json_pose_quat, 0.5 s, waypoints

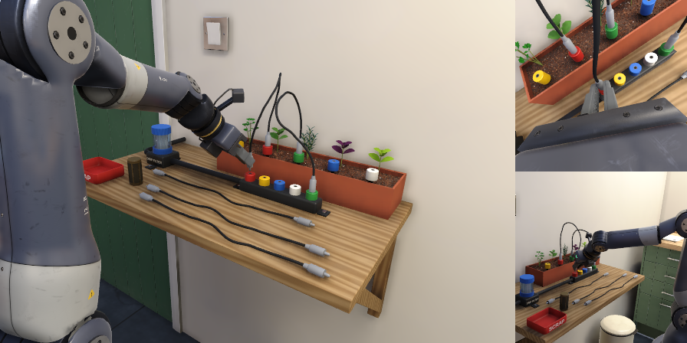R 562 79 931, 67 -23 -70, -33 -95 0, 12. Base. Camera -72 -377 1210, 77 52 -37, 57 -82 4
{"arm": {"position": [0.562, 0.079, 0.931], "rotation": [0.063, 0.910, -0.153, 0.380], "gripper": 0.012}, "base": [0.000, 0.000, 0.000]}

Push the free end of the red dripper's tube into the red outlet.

{"arm": {"position": [0.562, 0.078, 0.908], "rotation": [0.053, 0.916, -0.139, 0.372], "gripper": 0.000}}
